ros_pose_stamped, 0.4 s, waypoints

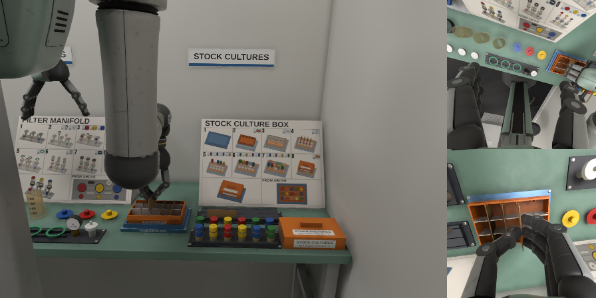R 422 -235 89, -9 12 -99, 22 97 10, 0, tips 0 -8 145, 23 7 146, 0 7 147, -23 7 147. L 485 14 334, 0 0 -100, 0 -100 0, 126, tips 0 76 145, 23 -74 147, 0 -74 147, -23 -74 147. Base. Camera -487 -269 529, 93 -18 -32, -19 -98 1
right_pose: {position: {x: 0.4217, y: -0.2350, z: 0.0890}, orientation: {x: -0.106, y: -0.991, z: -0.054, w: 0.054}}
right_gripper: {position: 0.0000}
right_thumb: {thumb_x: 0.0000, thumb_y: -0.0079, thumb_z: 0.1447}
right_index: {index_x: 0.0230, index_y: 0.0068, index_z: 0.1465}
right_middle: {middle_x: 0.0000, middle_y: 0.0067, middle_z: 0.1465}
right_ring: {ring_x: -0.0230, ring_y: 0.0066, ring_z: 0.1467}
left_pose: {position: {x: 0.4848, y: 0.0136, z: 0.3339}, orientation: {x: -1.000, y: 0.000, z: 0.001, w: 0.000}}
left_gripper: {position: 0.1261}
left_thumb: {thumb_x: 0.0000, thumb_y: 0.0758, thumb_z: 0.1449}
left_index: {index_x: 0.0230, index_y: -0.0741, index_z: 0.1465}
left_middle: {middle_x: 0.0000, middle_y: -0.0741, middle_z: 0.1465}
left_ring: {ring_x: -0.0230, ring_y: -0.0741, ring_z: 0.1465}
base: {forward: 0.0000, left: 0.0000, turn_left: 0.000}

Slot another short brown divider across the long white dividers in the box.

right_pose: {position: {x: 0.4221, y: -0.2349, z: 0.0785}, orientation: {x: -0.105, y: -0.993, z: -0.052, w: 0.021}}
right_thumb: {thumb_x: 0.0000, thumb_y: 0.0019, thumb_z: 0.1400}
right_index: {index_x: 0.0230, index_y: 0.0021, index_z: 0.1443}
right_middle: {middle_x: 0.0000, middle_y: 0.0012, middle_z: 0.1444}
right_ring: {ring_x: -0.0230, ring_y: 0.0009, ring_z: 0.1446}
left_pose: {position: {x: 0.4852, y: 0.0137, z: 0.3337}, orientation: {x: -1.000, y: 0.000, z: 0.002, w: 0.000}}
